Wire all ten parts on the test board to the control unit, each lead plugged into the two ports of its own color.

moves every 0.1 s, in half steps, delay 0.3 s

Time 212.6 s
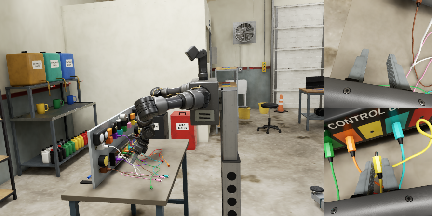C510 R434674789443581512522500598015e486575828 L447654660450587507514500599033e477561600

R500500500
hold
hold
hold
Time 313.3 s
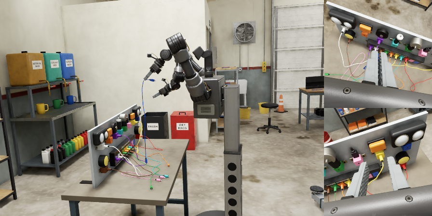C510 R477580840417547528532500595033e536490843 L467535734430571505506500600003e521481671

hold
hold
hold
hold
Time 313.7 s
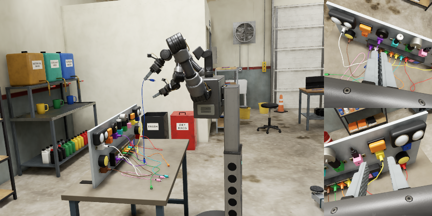C510 R477580840417548528532500595033e536490843 L467535734430571504506500600003e521481671

hold
hold
hold
hold
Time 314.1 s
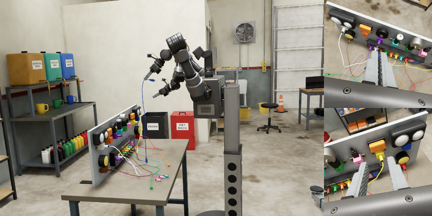C510 R477580840417548528532500595033e536490843 L467535734430571504506500600003e521481671

hold
hold
hold
hold
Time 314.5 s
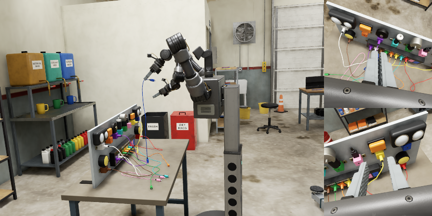C510 R477580840417548528532500595033e536490843 L467535734430571504506500600003e521481671

hold
hold
hold
hold
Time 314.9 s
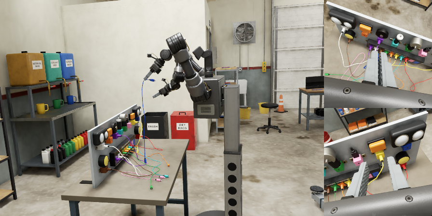C510 R477580840417548528532500595033e536490843 L467535734430571504506500600003e521481671

hold
hold
hold
hold
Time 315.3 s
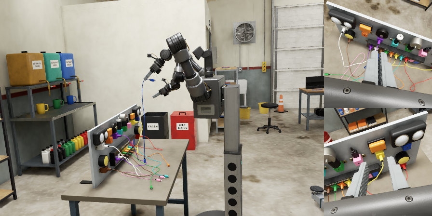C510 R477580840417548528532500595033e536490843 L467535734430571504506500600003e521481671

hold
hold
hold
hold
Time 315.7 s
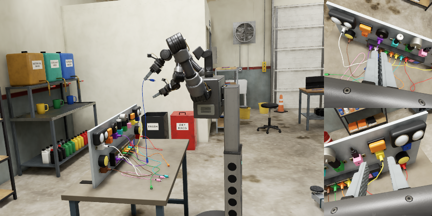C510 R477580840417548528532500595033e536490843 L467535734430571504506500600003e521481671

hold
hold
hold
hold
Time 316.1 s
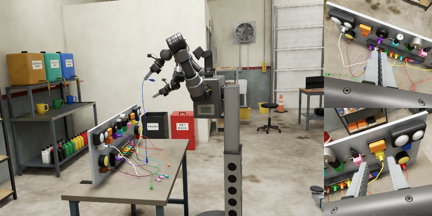C510 R477580840417548528532500595033e536490843 L467535734430571504506500600003e521481671

hold
hold
hold
hold
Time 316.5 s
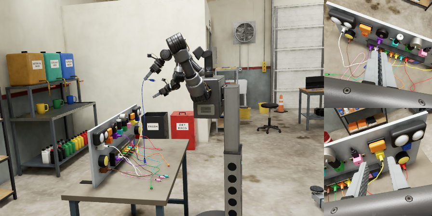C510 R477580840417548528532500595033e536490843 L467535734430571504506500600003e521481671

hold
hold
hold
hold
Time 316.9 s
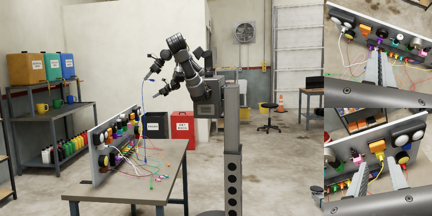C510 R477580840417548528532500595033e536490843 L467535734430571504506500600003e521481671

hold
hold
hold
hold
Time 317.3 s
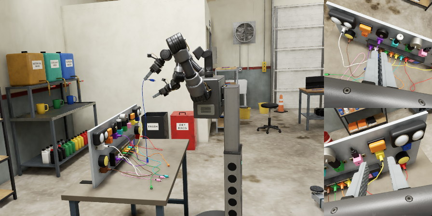C510 R477580840417548528532500595033e536490843 L467535734430571504506500600003e521481671

hold
hold
hold
hold
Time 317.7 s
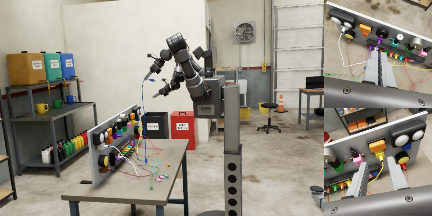C510 R477580840417548528532500595033e536490843 L467535734430571504506500600003e521481671

hold
hold
hold
hold
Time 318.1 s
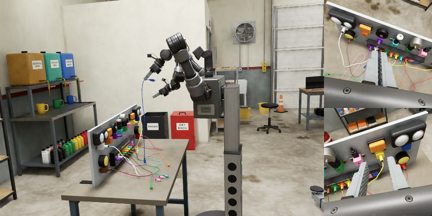C510 R477580840417548528532500595033e536490843 L467535734430571504506500600003e521481671

hold
hold
hold
hold
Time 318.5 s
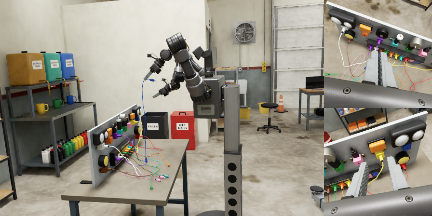C510 R477580840417548528532500595033e536490843 L467535734430571504506500600003e521481671

hold
hold
hold
hold
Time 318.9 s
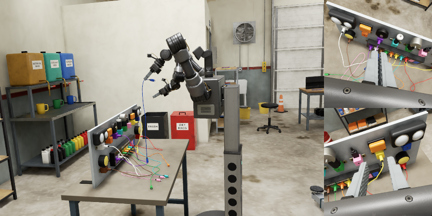C510 R477580840417548528532500595033e536490843 L467535734430571504506500600003e521481671

hold
hold
hold
hold
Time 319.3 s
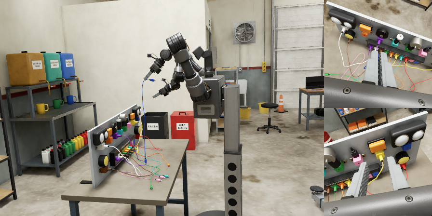C510 R477580840417548528532500595033e536490843 L467535734430571504506500600003e521481671

hold
hold
hold
hold
